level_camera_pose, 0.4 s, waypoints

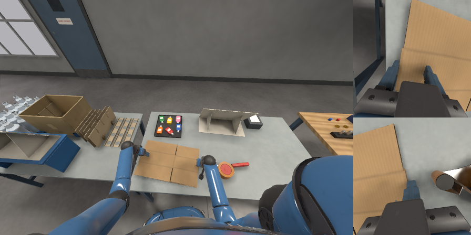R 180 894 340, -5 96 27, 98 10 -19, 0. L -258 885 421, 25 95 21, 96 -21 -17, 60. Base. Head -9 47. Camera 910, 0 73 68, 100 0 0
R545724335495596527598510481000 L436721355525595521596479483060 B500500500 E500500

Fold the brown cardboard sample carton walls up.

R541723336495596527598510481000 L438718355525595521596479483060
